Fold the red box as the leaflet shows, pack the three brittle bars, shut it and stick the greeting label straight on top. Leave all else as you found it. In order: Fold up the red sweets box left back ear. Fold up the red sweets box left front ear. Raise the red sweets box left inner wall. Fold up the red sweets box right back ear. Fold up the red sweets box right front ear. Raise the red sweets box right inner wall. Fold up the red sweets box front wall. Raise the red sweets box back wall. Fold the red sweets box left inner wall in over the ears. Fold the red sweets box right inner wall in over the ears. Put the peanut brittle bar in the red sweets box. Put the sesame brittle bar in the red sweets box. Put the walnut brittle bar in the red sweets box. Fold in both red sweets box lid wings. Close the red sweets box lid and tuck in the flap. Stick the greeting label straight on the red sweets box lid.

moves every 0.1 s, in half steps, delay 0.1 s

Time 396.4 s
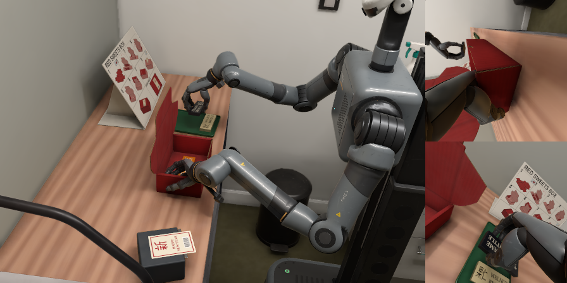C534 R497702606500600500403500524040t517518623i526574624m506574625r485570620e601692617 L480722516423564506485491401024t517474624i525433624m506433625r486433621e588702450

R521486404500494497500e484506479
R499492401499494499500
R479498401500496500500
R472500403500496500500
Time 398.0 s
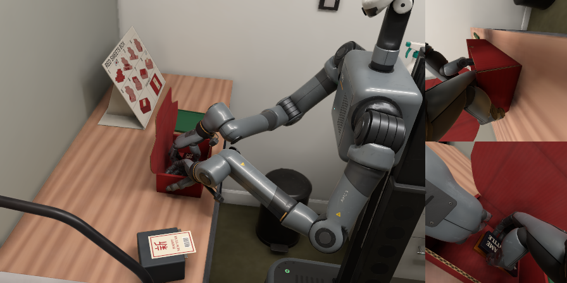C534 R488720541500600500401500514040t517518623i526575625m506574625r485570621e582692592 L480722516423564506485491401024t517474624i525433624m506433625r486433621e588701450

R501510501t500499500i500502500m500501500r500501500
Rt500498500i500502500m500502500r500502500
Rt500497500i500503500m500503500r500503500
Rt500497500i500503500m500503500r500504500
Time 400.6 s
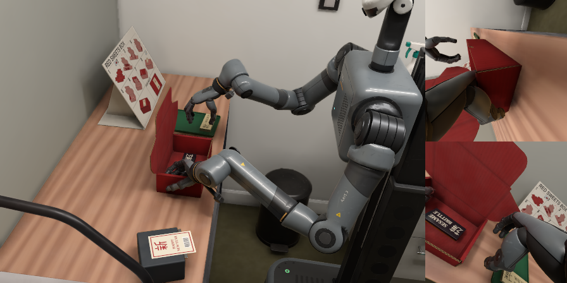C534 R500699581500600500401500517057t517510623i527583624m506583624r484584621e596693613 L480722516423564506485492401024t517474624i525433624m506433625r486433621e588702450

R524510599501504499500
R520516597
R517522597500502500500
R516528596500502500500
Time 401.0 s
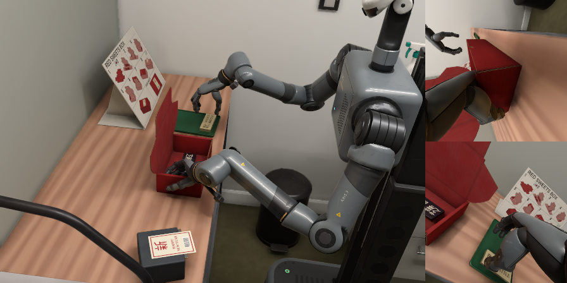C534 R506701605500600500402500518057t517510623i527583624m506583624r484584621e608692621 L480722516423564506485492401024t517474624i525433624m506433625r486433621e588702450

R514542586500504500500
R512556568
R508556538501504501500
R502548513
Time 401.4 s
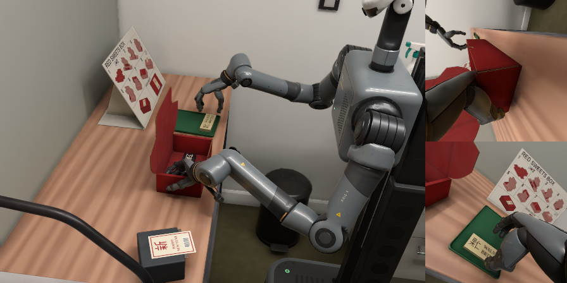C534 R509711623500600500402500520057t517510623i527583624m506583624r484584621e617692624 L480722516423564506485491401024t517474624i525433624m506433625r486433621e588702450

R499530499
R500510497
hold
hold
R497510497
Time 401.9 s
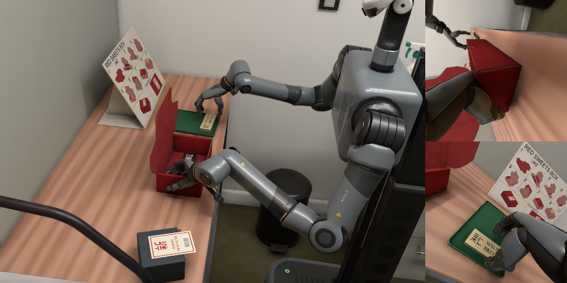C534 R509717623500600500402500521057t517510623i527583624m506583624r484584621e620693623 L480722516423564506485492401024t517474624i525433624m506433625r486433621e588702450

R496522496
R496526496
R499526499
R500516500
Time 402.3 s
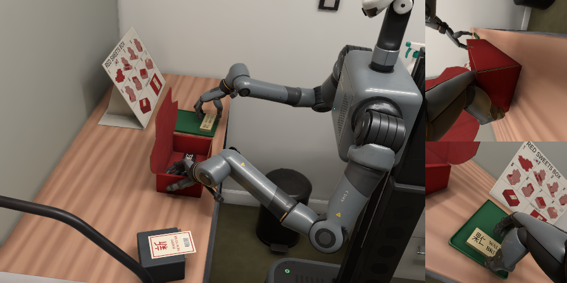C534 R509720622500600500402500521057t517510623i527583624m506583624r484584621e620694622 L480722516423564506485491401024t517474624i525433624m506433625r486433621e588702450

R497506500
R489500503
R482500505
R479500505
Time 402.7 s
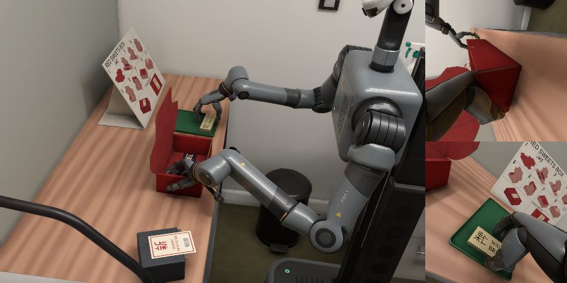C534 R507723623500600500402500521057t517510623i527583624m506583624r484584621e619694621 L480722516423564506485491401024t517474624i525433624m506433625r486433621e588702450

R480500503
R490506502
R501512499
R504510499
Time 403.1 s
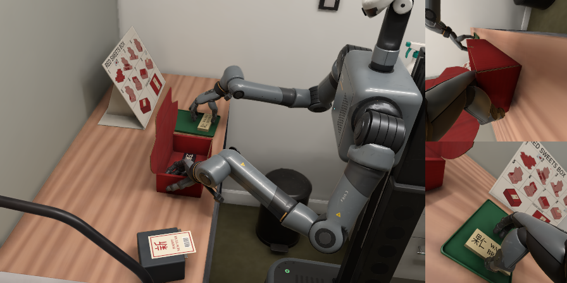C534 R504723623500600500402500521057t516510623i527583624m506583624r484584621e616694621 L480722516423564506485491401024t517474624i525433624m506433625r486433621e588702450

hold
hold
Rt500506500i499494500m500495500r500495500
hold
Rm500495500r500495500
